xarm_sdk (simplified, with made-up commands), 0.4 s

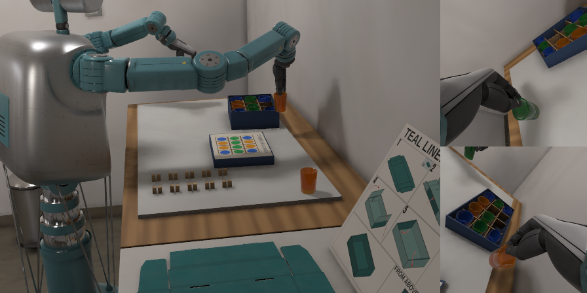R 662 -326 146, -1 0 -100, 67 74 -1, 0, tips 15 40 124, 20 52 126, 4 52 125. L 590 115 145, 0 0 -100, -96 26 0, 0, tips 15 -41 124, 21 -54 126, 4 -53 125. Base. Camera -542 -1658 613, 55 76 -34, 80 -59 -3
right.set_servo_cartesian([662.1, -326.3, 146.1, -179.6, -0.2, 137.5])
right.set_gripper_position(0)
right.move_thumb(14.9, 40.1, 124.1)
right.move_index(20.4, 51.9, 125.5)
right.move_middle(4.1, 52.1, 125.1)
left.set_servo_cartesian([590.5, 115.0, 145.4, -179.9, 0.0, -105.3])
left.set_gripper_position(0)
left.move_thumb(15.0, -41.4, 124.3)
left.move_index(20.6, -53.5, 125.8)
left.move_middle(4.3, -52.5, 125.2)
base.move(0.0, 0.0, 0.0)

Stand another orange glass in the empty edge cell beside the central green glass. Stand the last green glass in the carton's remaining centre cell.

right.set_servo_cartesian([661.9, -326.9, 146.4, -179.7, -0.1, 137.5])
right.move_thumb(16.8, 52.2, 119.8)
right.move_index(19.8, 42.6, 121.7)
right.move_middle(4.6, 48.7, 123.7)
left.set_servo_cartesian([590.2, 114.5, 145.7, -179.9, 0.1, -105.3])
left.move_thumb(16.7, -54.0, 119.7)
left.move_index(20.4, -43.8, 121.7)
left.move_middle(4.4, -48.5, 122.7)
base.move(3.2, 14.7, 7.7)
